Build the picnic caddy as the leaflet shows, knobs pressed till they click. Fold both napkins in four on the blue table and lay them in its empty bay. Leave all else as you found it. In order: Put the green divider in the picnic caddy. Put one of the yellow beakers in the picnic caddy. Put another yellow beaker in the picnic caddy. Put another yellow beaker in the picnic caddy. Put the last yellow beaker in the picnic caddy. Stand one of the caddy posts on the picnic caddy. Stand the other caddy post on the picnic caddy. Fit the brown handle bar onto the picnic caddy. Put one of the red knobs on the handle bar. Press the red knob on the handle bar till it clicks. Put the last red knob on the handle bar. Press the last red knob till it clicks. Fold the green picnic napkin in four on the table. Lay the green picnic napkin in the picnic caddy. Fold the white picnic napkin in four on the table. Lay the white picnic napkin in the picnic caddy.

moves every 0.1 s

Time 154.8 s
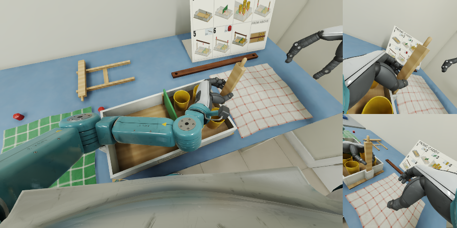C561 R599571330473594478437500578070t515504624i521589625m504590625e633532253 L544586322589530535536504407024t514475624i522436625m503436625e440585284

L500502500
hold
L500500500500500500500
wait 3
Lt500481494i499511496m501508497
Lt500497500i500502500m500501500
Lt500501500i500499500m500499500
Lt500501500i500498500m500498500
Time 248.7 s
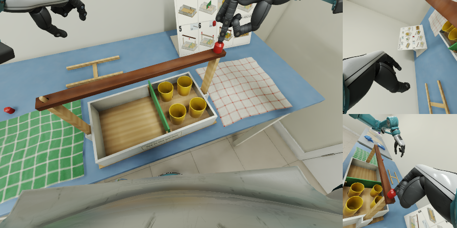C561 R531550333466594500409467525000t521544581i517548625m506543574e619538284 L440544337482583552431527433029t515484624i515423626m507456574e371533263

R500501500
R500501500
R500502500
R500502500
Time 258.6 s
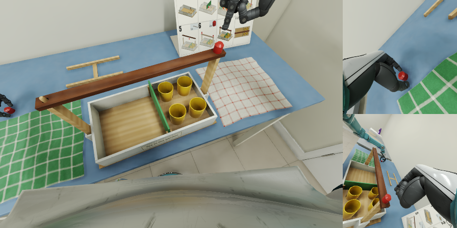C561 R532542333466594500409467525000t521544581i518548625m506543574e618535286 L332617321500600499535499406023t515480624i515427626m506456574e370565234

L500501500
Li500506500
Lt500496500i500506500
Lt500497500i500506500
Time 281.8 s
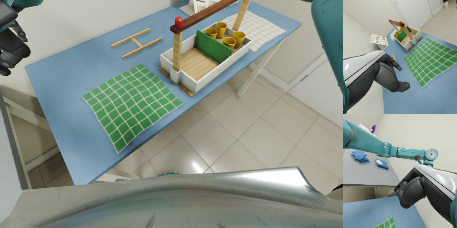C561 R432537293467594493406467505000t521544581i517547624m506543574e542505307 L401549328500600500424500435028t515483625i516424625m506457574e368537256

hold
hold
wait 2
Li500499500
Lt500505501i500494501m500500507
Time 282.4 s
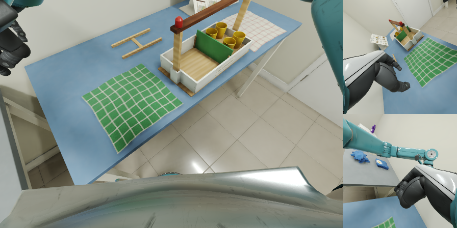C561 R432537293467594493406467505000t521544581i517547624m506543574e542505307 L401549328500600500424500435028t515483625i516423626m506457574e369537256

Lt500514501i502484501m499493526
Lt500523500i504476500m498469546
Lt500524498i505477498m498444543
Lt500517497m499448525
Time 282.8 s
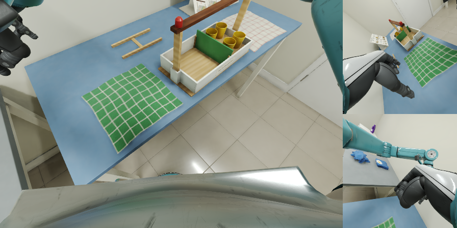C561 R432537293467594493406467505000t521544581i517547624m506543574e542505307 L401549328500600500424500435083t515507625i520398625m504419624e369537256

Lm500464506
Lm500484500
hold
Ri500502500
Rt500502508i499513503m500500507
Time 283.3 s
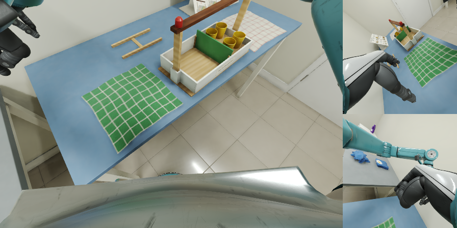C561 R432537293467594493406467505000t521544581i517547624m506543574e542505307 L401549328500600500424500435096t515512623i521394624m504394626e369537256

Rt497490532i497533505m499507526
Rt495464543i502550502m498532545
Rt495446533i504545499m498556543
Rt496453514i504532496m500551526
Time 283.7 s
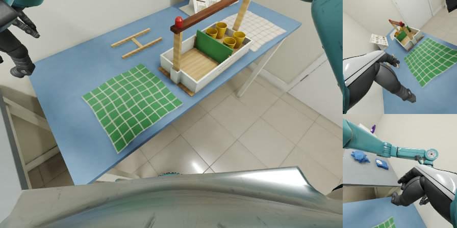C561 R432537293467594493406467505048t517516623i518589628m505569618e542505307 L401549328500600500424500435096t515512623i521394624m504394626e369537256

Ri503517496m499531508
Rt499489498m500516500
hold
Rm500506499
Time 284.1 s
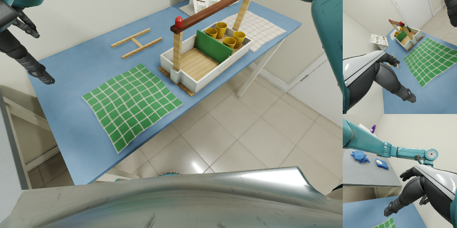C561 R432537293467594493406467505096t515488623i521605624m504604626e542505307 L401549328500600500424500435096t515512623i521394624m504394626e369537256

hold
hold
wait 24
R507506503500500499500t500503501i500497501m500497500 L506505505500497500500t500492501i500506501m500502499
R516513507501500497500t500508501i500492501m500492500 L513511512500494500500t500486501i500511501m500508499
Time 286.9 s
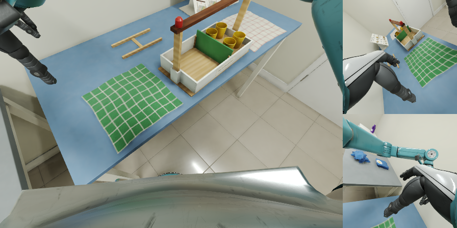C561 R433538294467594493406468505096t515488623i521605624m504606625e543506307 L402550329500600500425500434096t515511623i521396625m504395625e369538256

R524520512501501496500t500511501i500489501m500488500 L520517518500492500500t500483501i500514501m500512500
R529525515501501495500t500512501i500488500m500488500 L524520522500490500500t500486500i500512500m500513500
R531527516501500495500t500512500i500489500m500488500 L526522523500489500500t500486500i501511500m500513500
R532527516501500495500t500512500i500489500m500488500e527508505 L526523524501489500500t500486500i501511500m500512500
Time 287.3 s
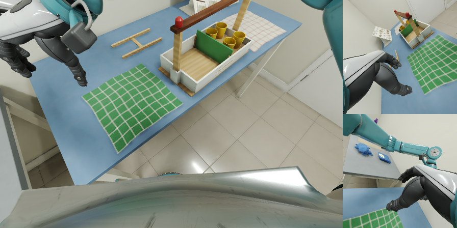C561 R445548300473596495404473506075t515501625i521591625m504592625e553510310 L411558338500600499435499424066t515492624i521412625m504409625e371541262

R532527515501501494500t500511500i500489500m500488500 L526523524501489500500t500492500i500511500m500512500
R532526515501501494500t500512500i500489500m500488500 L526522523501489500500t500495500i500511500m500512500
R532527515501500494500t500511500i500490500m500489500 L526522523500489500500t500498500i500505500m500510500
R531527515501500495500t500509500i500495500m500495500 L526523524500489500500t500498500i500504500m500505500
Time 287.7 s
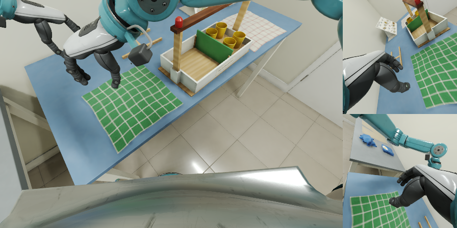C561 R459560306481598496402481506047t515515625i521577626m504577625e564514311 L423568348500600499449499414044t515483624i521425626m504424625e377546270

R531527515501501495500t500502500i500496500m500496500 L526523524501489500500t500497500i500502500m500503500
R531527515501501494500t500502500 L526522523501488500500t500501500m501500500
R532527516501501494500t501503499i500495499m500497499e522509498 L526522523501488500500t500496500i500504500m500502500
R532527516501500495500t500501500i500499500m500499500e521508497 L526522524501489500500t500501500i500501500m500500501
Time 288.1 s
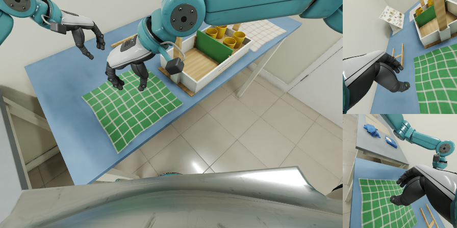C561 R473572313489599498401489507039t515520624i521573625m504573625e574519311 L434578358500600500465500406040t515482624i521427626m504426625e385551279

R531526515501500495500t500501500 L526522524500489500500t500496500i500503500m500501500
R531527515501501494500 L526522523500489500500t500499500i500498500
R530528515501501494500 L525523523501489501500
R529529515501501495500 L525524523501489501500i500498500
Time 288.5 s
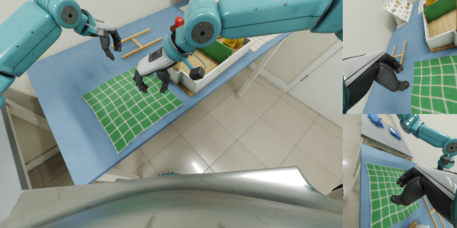C561 R487584319496600499400496508037t515520624i521573626m504573625e583524310 L445588369500600500481500402037t515479624i521427626m504427625e397555288

R526532515 L524527520500491500500
R522536514500500498500 L522530518500493500500e526508512
R517539513e507519498 L518534515501496500500
R514540513e505519498 L515535513
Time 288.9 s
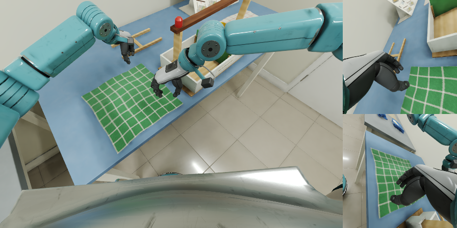C561 R497599325500600499400500508037t515521624i521573626m504573625e588532308 L455600377500600500491499400038t515479624i521427626m504427625e409559294

R513537512 L513535510
R512534510 L512532508
R509527508 L509525506
R506519506 L506517504
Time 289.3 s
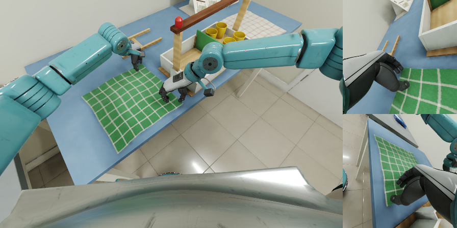C561 R502614330500600499400500508037t515521624i521573626m504573625e589541307 L460614380500600500491500400038t515479624i521427626m504427625e417564295

R503509503 L503509502
L501503501
R500500500
hold
R500501500 L500500500
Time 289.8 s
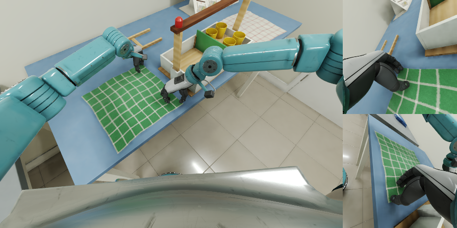C561 R503616331500600500400500508037t515521624i521573626m504573625e589543307 L461617381500600500491500400038t515479624i521427626m504427625e419564295

R500504500 L500503500
R500507500 L500506500
R500506500 L500506500
R500504500 L500504500
